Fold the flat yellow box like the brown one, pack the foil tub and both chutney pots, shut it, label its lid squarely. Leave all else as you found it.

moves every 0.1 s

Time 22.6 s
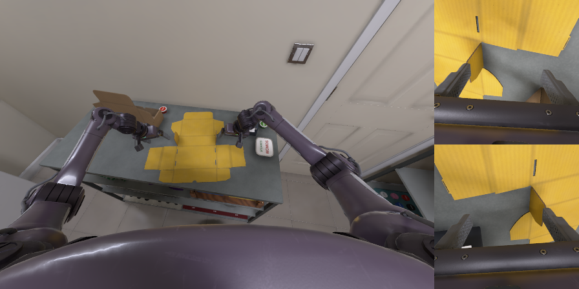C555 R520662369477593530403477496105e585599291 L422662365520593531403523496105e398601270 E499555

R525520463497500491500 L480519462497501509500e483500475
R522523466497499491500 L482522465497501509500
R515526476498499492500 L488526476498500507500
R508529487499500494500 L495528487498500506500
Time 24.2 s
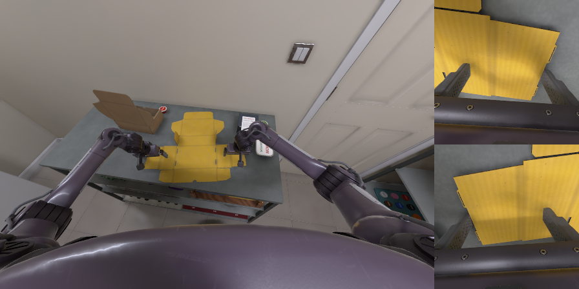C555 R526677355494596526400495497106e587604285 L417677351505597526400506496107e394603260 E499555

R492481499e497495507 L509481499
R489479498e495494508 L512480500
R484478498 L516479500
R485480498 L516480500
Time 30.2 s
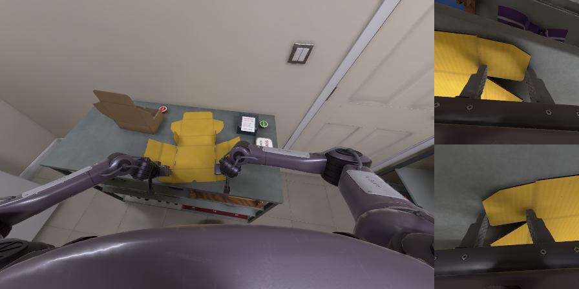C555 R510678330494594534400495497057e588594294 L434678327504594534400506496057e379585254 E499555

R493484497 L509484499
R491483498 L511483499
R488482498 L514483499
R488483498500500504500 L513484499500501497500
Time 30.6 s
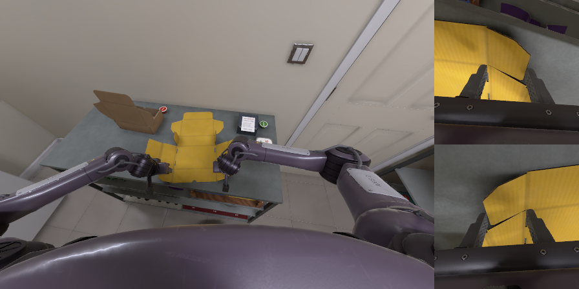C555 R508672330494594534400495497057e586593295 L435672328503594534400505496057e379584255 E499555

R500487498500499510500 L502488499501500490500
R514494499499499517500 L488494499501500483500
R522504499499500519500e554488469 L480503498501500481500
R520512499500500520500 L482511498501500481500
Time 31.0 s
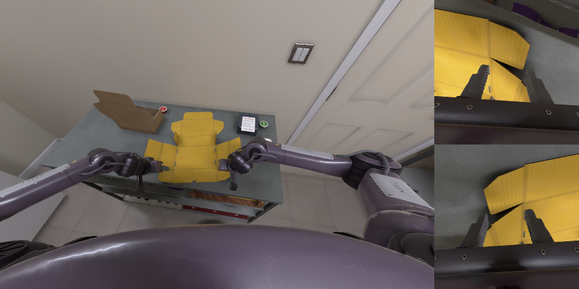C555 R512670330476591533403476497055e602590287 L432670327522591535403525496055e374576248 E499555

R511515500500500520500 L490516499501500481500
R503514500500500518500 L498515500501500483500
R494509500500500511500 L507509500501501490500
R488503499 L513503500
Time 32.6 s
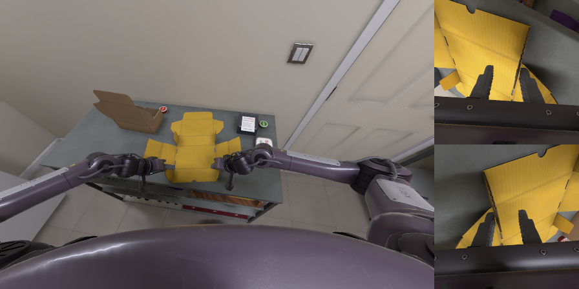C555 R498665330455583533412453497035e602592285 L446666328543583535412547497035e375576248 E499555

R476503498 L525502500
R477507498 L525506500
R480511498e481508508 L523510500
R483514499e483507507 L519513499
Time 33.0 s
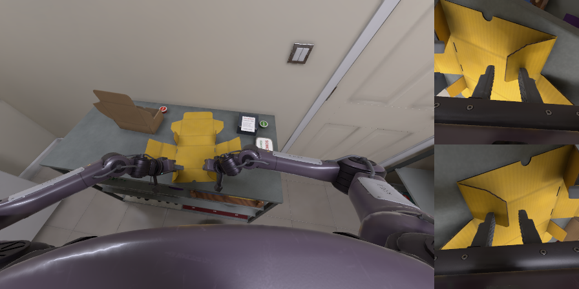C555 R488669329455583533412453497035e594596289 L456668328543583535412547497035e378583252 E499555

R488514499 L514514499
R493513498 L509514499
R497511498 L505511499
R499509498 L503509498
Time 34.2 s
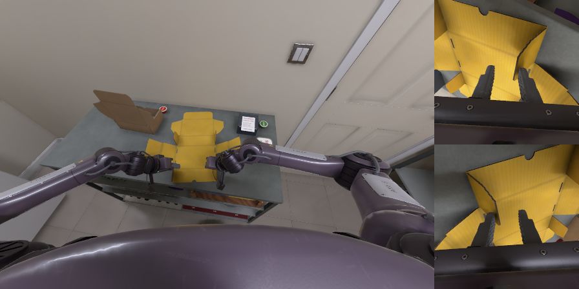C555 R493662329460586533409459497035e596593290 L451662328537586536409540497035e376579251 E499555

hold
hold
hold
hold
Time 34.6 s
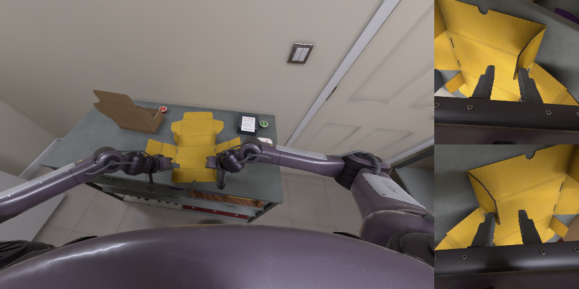C555 R493662329461586533409459497035e596593290 L451662328537586536409541497035e376579251 E499555

R515492499500500498500 L487492498500500502500
R527485500500500496500 L475486498500500504500
R521489500 L481488498
R508496499
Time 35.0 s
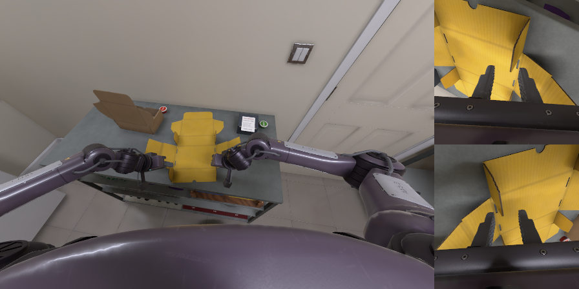C555 R500658330464587533407462497035e600590289 L443658328534587536407537497035e374573248 E499555

hold
L500500500
hold
hold
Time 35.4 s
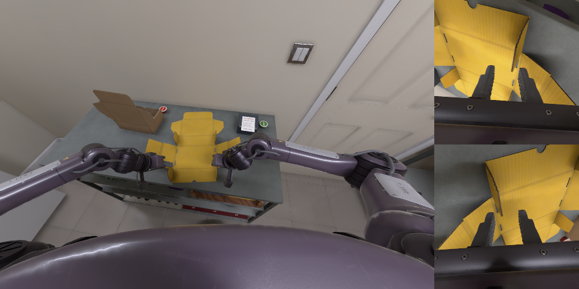C555 R501658330464587533407462497035e600590288 L443658328534587536407538497035e374573248 E499555

hold
L500500499
hold
hold
hold
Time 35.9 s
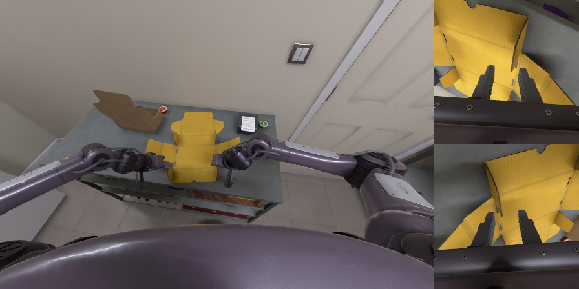C555 R501658330464587533407462497035e600590289 L443659328534587536407538497035e374573248 E499555

R498499496504494497505 L502499494505499504505
R495499493507488494500 L504499490511498509500
R494498491508487493500 L505499488513498510500
R494499491508487492500e492496509 L504500488514497510500
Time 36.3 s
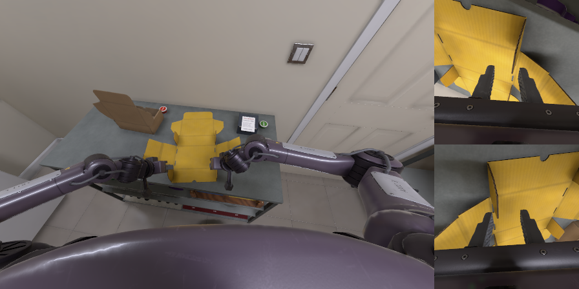C555 R499658328465587535406470482040e598589290 L444659325524585547404528499040e373572245 E499555

R494499493508487492500e492495510 L504503491514497510500
R495499493508487493500 L503507494513498510500
R495499492508487493500 L502510498513498510500
R495499492508487492500 L501511500513497510500
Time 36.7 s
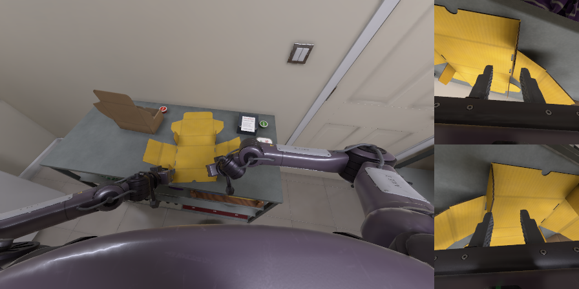C555 R496658325468586539410484460040e595588293 L445662322510576564401513500040e374576243 E499555

R494498492508486492500 L499511502514497510500
R494498492508486493500 L498513504513497510500e516536505
R494498493508487493500 L498520505509498507500
R494499493508487493500 L500524507
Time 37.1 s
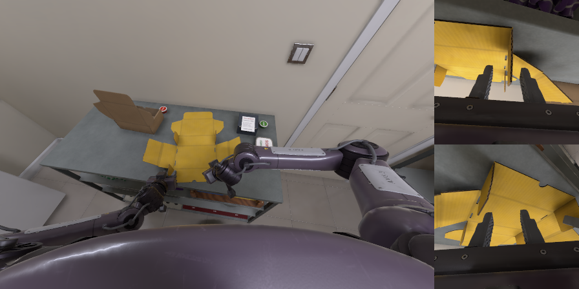C555 R493657322469585543419501441040e592587296 L444669324498565576400501497040e380590244 E499555

R494499492508487493500e490493508 L500517504
R494499492508487492500 L501505501
R493498492508487493500
R494498492508487493500
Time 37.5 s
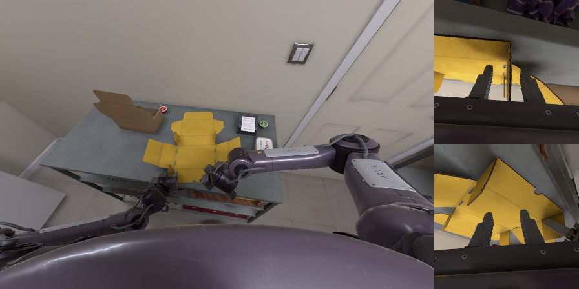C555 R490657319469583547434517427040e588584300 L444673325498565576400500497040e382593244 E499555

R494498492508487493500
R495499492507488493500
R497499495504492495500
hold
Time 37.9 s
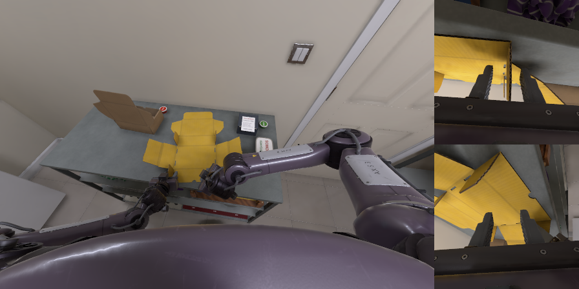C555 R487657316469581550449530420040e584583302 L444673325498565576400500497040e382593244 E499555

hold
L501499499501500501460
hold
L501500499500500500500
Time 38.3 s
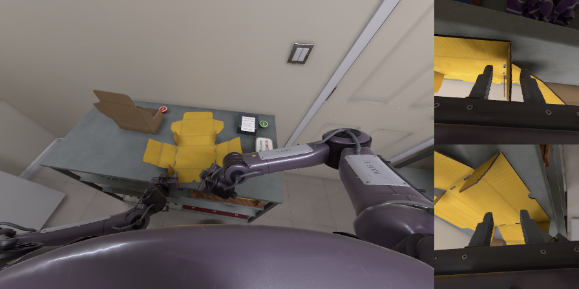C555 R487657316469581550449530419040e584583302 L444673325497564577400500497040e382594244 E499555

hold
hold
hold
hold
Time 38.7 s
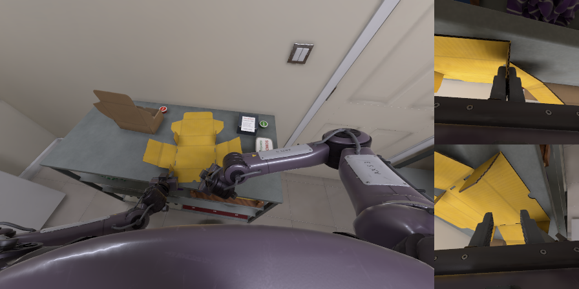C555 R487657316469581550449530419040e584583302 L444673325497564577400500497003e382593244 E499555

hold
hold
hold
R500501501503496498500 L502497501493500499500
R499503502506491495500 L502496503486500499500
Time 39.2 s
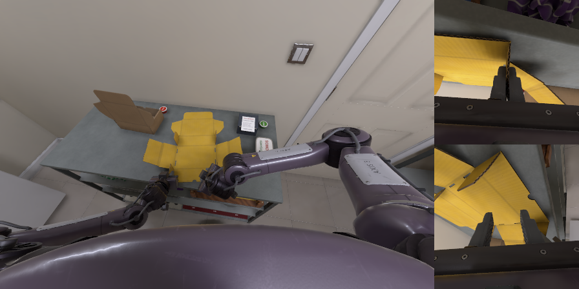C555 R487658317469580551453534418040e584582303 L444673326498570572400501496002e381592245 E499555

R498504503506490495500e492486509 L501495504484500500500
R498503504506491495500 L501496503485500500500
R498503503506491495500 L501496503485500500500
R498503502505491495500 L500497503484500500500
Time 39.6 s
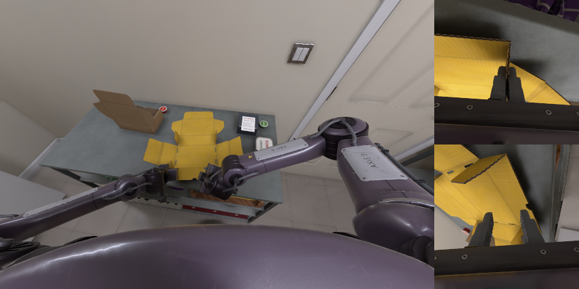C555 R486659318468578553469544416040e580577306 L445671328498583555400500497002e380589247 E499555

R498503502505490495500 L500498503483500500500
R498503503506490494500 L500499503483500499500e518518524
R498504503507490494500 L500499504482500499500
R498504503507489494500 L500499505481500500500
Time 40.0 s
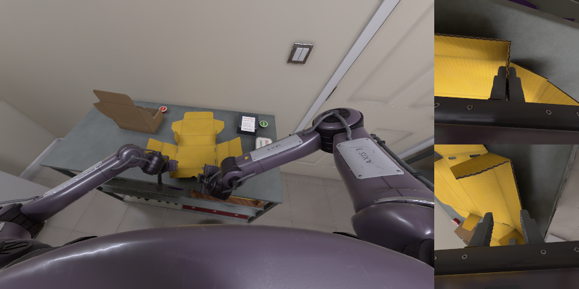C555 R484661320466576556486554417040e575572309 L444670331499594533400500497002e386595256 E499555

R498503503506489494500 L501499504481500500500e525510539
R498503503506489494500 L502499504481500500500e521497543
R498503502505491495500 L503500504482500499500e516482546
R499502500503495498500 L503501504482500499500e513470548
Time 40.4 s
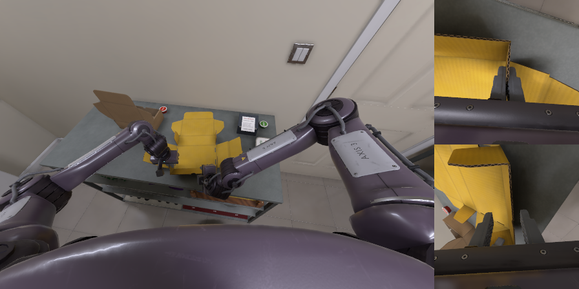C555 R483663321464574557503561421040e570567311 L444669333500600507400500497002e394594273 E499555

R498504502501499500500 L501500504485500500500e512469541
R495512509 L500500501492500500500e508483522
R491519514 L500500499497500500500
R489522515e482509500
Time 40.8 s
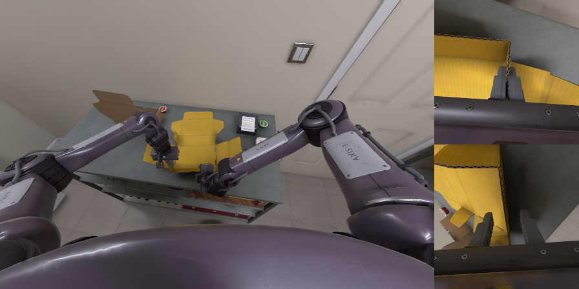C555 R480669325464574557502562421040e566569310 L444669334500600497400500496002e396585283 E499555

R491518513
R496509507
hold
hold
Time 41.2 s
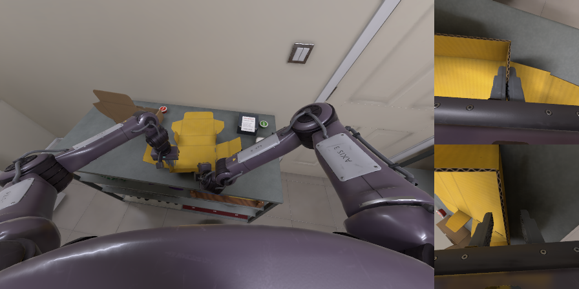C555 R478673328464574557503562421040e562571311 L444669334500600497400500497002e396585283 E499555

R501499499500500500460
hold
hold
hold
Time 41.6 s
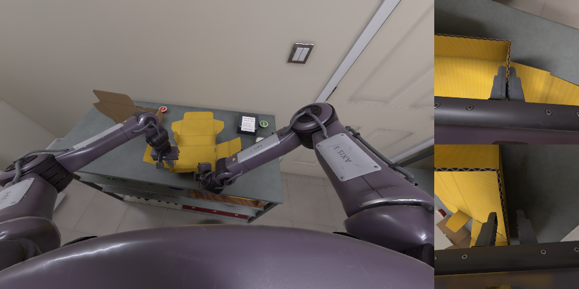C555 R478673329464574557503562421020e562571311 L444669334500600497400500497002e396585283 E499555

hold
hold
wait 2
L501500499500500500538
hold
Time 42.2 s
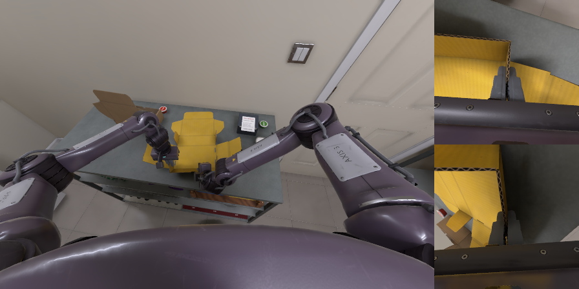C555 R478673329464574557502562422003e562571311 L444669334500600497400500497002e396585283 E499555

hold
hold
hold
hold
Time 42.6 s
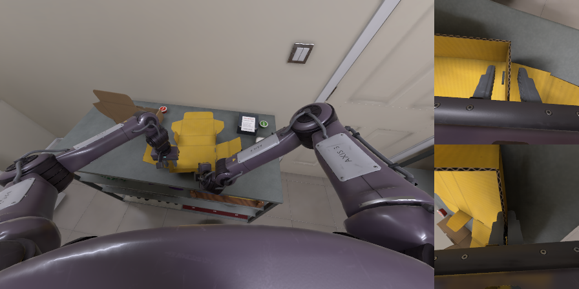C555 R478673329464574557502562422003e562571311 L444669334500600496400500497040e396585283 E499555

hold
L501499499
L501493499e501495504
L501479499e497480509
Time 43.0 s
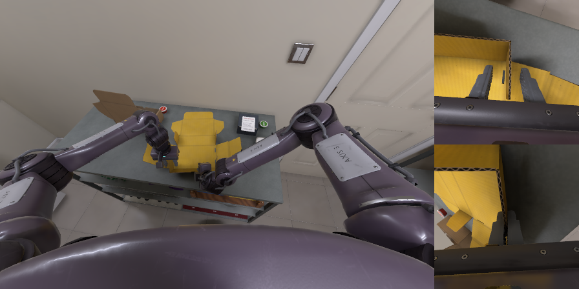C555 R478673329464574557502562422003e562571311 L444667334500600496400500497040e396585283 E499555

R501499499497500500500 L500469502501502500500e495470511
R501499501491500500500 L498471508501507500500e497473510
R501498503485500500500 L497478513501513500500e501480510
R501498504483500500500 L497485515502516500500e503482510
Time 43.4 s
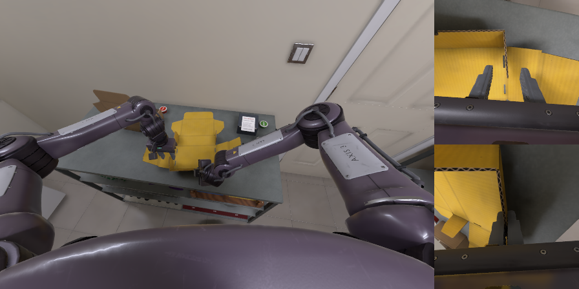C555 R478672330464581546503550413003e565570311 L442656339500600498401500510040e394573287 E499555

R501499505483500500500 L498489516503517500540e503484508
R501499505483500499500 L498492517503518500540e504485508
R501500505483500499500 L498495517503518500540e505487508
R501501505484500499500 L498497519503518499540e507486510
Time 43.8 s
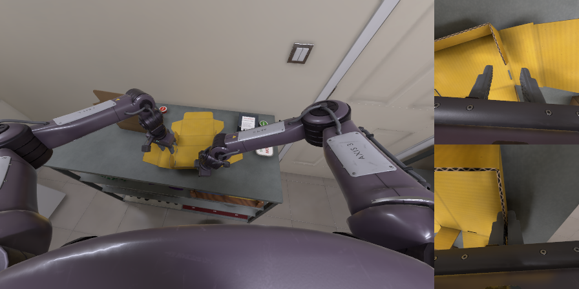C555 R478671332465591524503527404003e566569311 L441654346501600503407500537041e395567290 E499555

R501502505484500499500 L498499519503518499540e507487509
R501503505484500499500 L498500518503518500538e507494507
R501503504487500500500 L499502518503518500500
R501503501493500500500 L500503518503518500500
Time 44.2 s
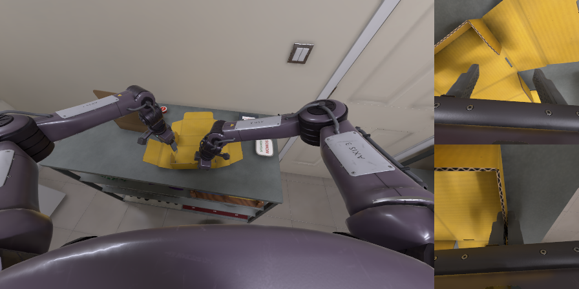C555 R478671334465594505503506400003e564568311 L440654355503600506421498561080e398563293 E499555

L499502518503518500500
L499501518503518500500
L499501518503518500500
L500502518503517500500
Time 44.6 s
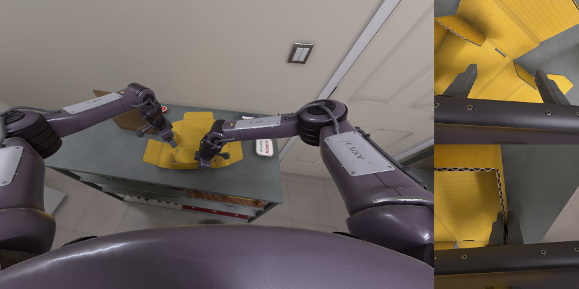C555 R478671334465594504503506400003e564568311 L440656363505599509440496580086e401563295 E499555

L500502518503517500500
L500502518503518499500
L499503517503518499500
L500506516503518500500
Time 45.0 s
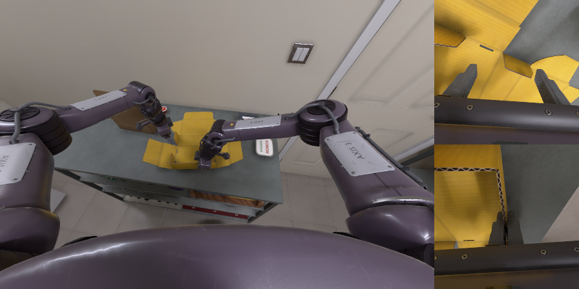C555 R478671334465594504503506400003e564568311 L439657371509599511464493593086e405563298 E499555

L501507515503518500500
L503510514503518500500
L504515512503516500500
L506523509502513500500
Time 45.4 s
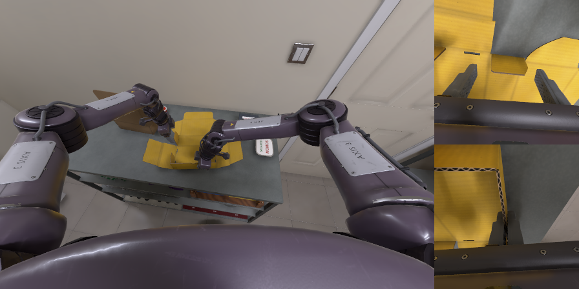C555 R478671334465594504503506400003e564568311 L440663378512598512489489599086e412565302 E499555

L506524506502509500500
L504514502
hold
L500498498500500500500
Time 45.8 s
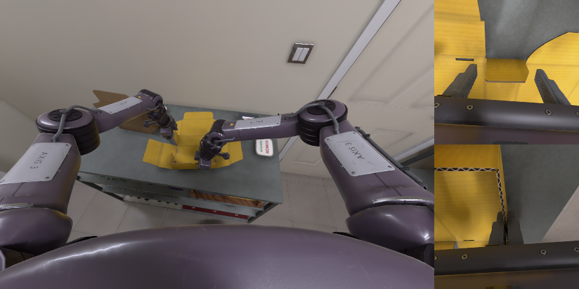C555 R478671334465594504503506400003e564568311 L441669379513598513495488599086e417569303 E499555

hold
hold
L501512500
L501522500
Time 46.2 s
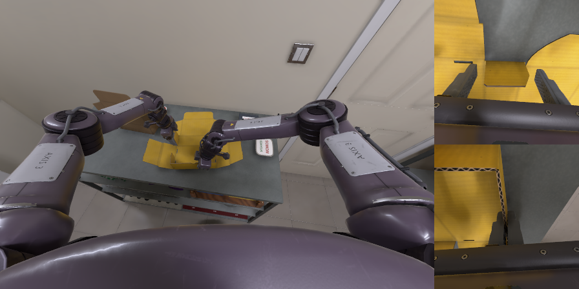C555 R478671334465594504503506400003e564568311 L441673379513598512495488599086e419570304 E499555

L501517494500501500500
L501504489
L501498488
L500497490499500500500
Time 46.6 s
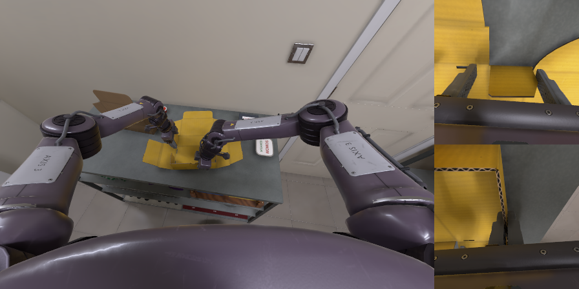C555 R478671334465594504504506400003e564568311 L441675377514598513495488599087e417572302 E499555

L501494491496500500500
L502490490494501500500
L502486489493501500500
L501485488492501500500
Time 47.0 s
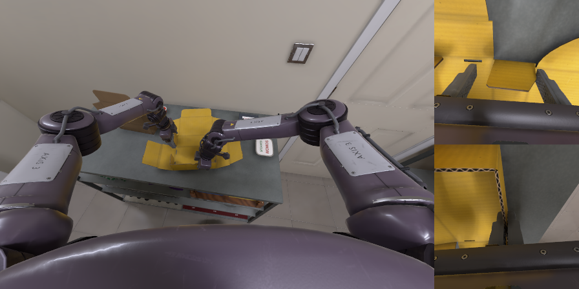C555 R478671333465594503505505400003e564568311 L441670374514599505496495600087e417570303 E499555

R501504501 L501484485490502500500
L501483483489502500500
L501484480491501500500
L501487478493501500500
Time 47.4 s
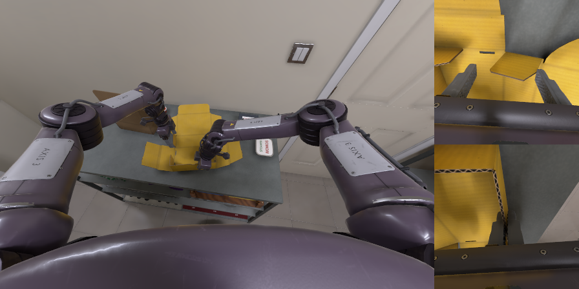C555 R478671333465594502505504400003e564568311 L441663369514599494498507600088e420566305 E499555

L500491475
L501495473496500500500
L501498473
L501501475497500500500
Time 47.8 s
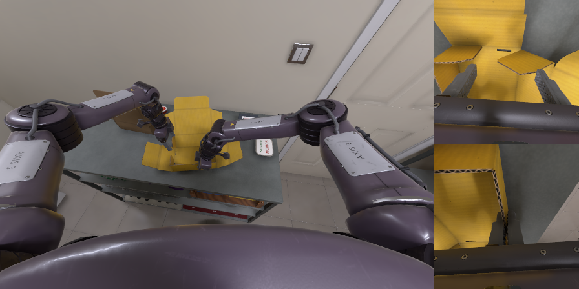C555 R478671333465594502505504400003e564568311 L441659361514599493498507600087e410563302 E499555

L500504482
L500505489
hold
L500506494
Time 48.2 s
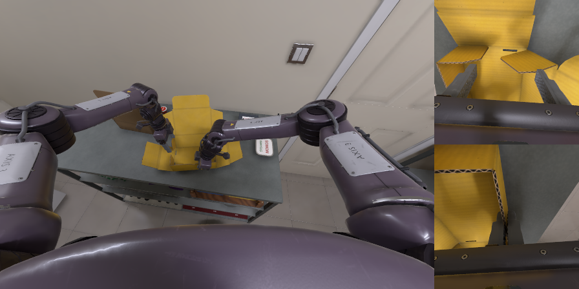C555 R478671334465594502505504400003e564568312 L441659359514599493498507600087e407563300 E499555

L500506494496500500481
L501503495
L501502494
L502502490
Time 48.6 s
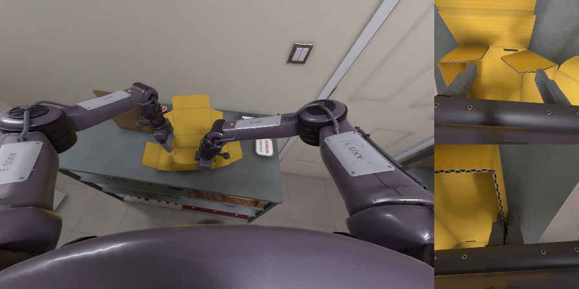C555 R478671333465594502505504400003e564568311 L442659359514599492498509600082e407563300 E499555

L502503484
L501505482
L501505482
L502506483e496500498
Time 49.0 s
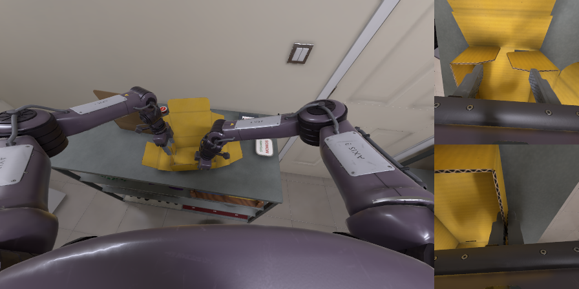C555 R478671334465594502505504400003e564568311 L442660353514599491498509600068e403563297 E499555

L502507484
L501508485
L501509486500500500500
L501508490503497501500
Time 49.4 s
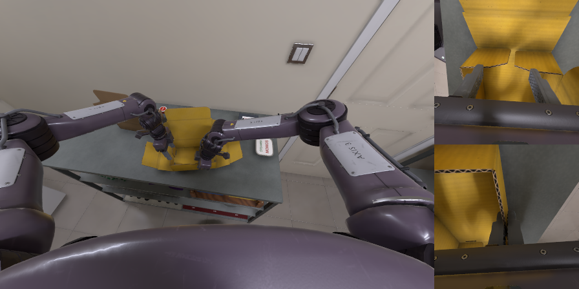C555 R478671334465594502505504400003e564568312 L443662348514599493498508600068e399563295 E499555

R501504503501502499532 L501506495506494501500
L501504497505495500500
hold
R500503502
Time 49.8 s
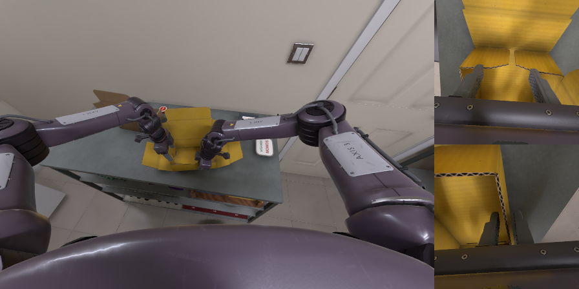C555 R478672334466594503504504400028e564569311 L443662347514599499493502600068e396564291 E499555

hold
hold
R502495498
R508478496500501501500
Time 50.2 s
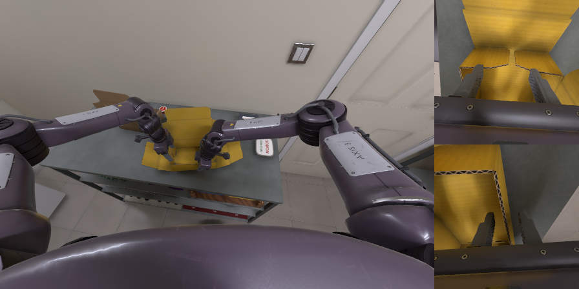C555 R479670333466594503504505400035e564568311 L443662347514599499493502600068e396564291 E499555

R514461495500503501500
R516461496499509503500e528481498
R514471498498515505500e526488496
R517480501497517505500e528496493
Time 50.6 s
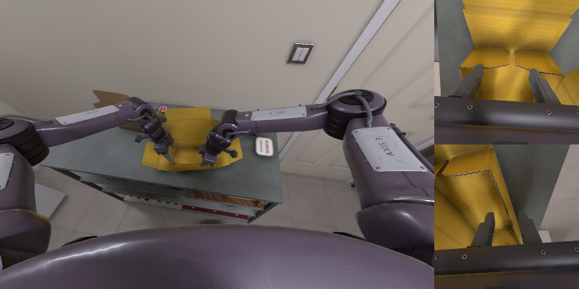C555 R485655333462592508487503401035e576561310 L443662347514599499492502600068e395564291 E499555

R521485504496518505500
R525492506496518505500
R526496508497518505500
R526497509497518505500
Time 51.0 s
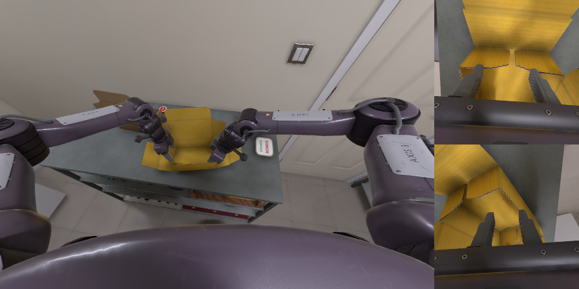C555 R495652336458590514460496408035e589562305 L443663347514599499492502600068e395564291 E499555

R526497509497518506500
R527498510497518506500
R527498509497518505500e521501486
R526497510497518505500
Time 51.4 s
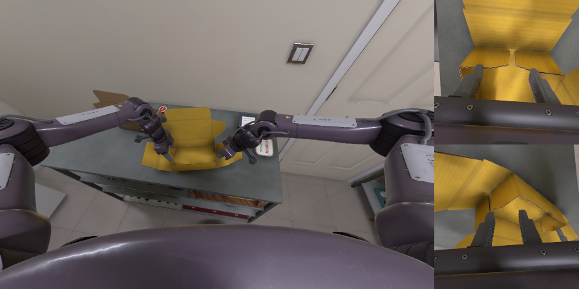C555 R507651341456587522437487423035e601563298 L443663347514599499492502600068e395564291 E499555

R526497510497518505500
R526498510497517505500
R526499510497517505500
R525500512497518505500
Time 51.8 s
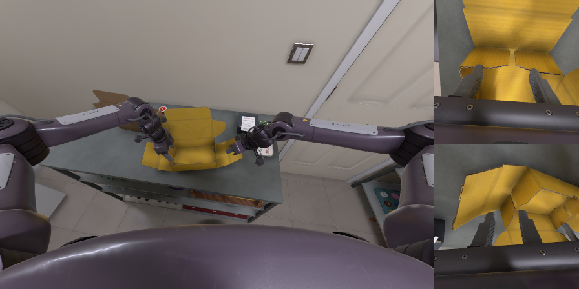C555 R518650346456585530420478444035e609564291 L443663347514599499492502600068e395564291 E499555

R525501513498518505500
R525503513497518505500e509501490
R524503514497518506500
R524503515497518505500
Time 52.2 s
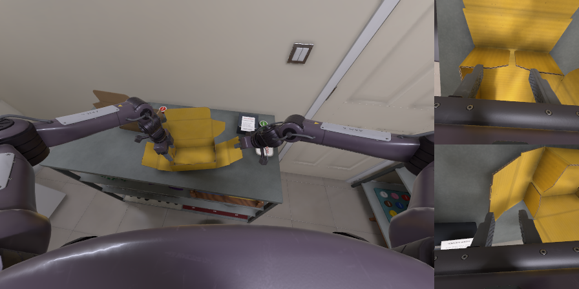C555 R529652352459583538410469469035e614565285 L443663347514599499492502600068e395564291 E499555

R524503514497518505500
R525504515498517505500
R524509515498515504500
R515525512499509502500
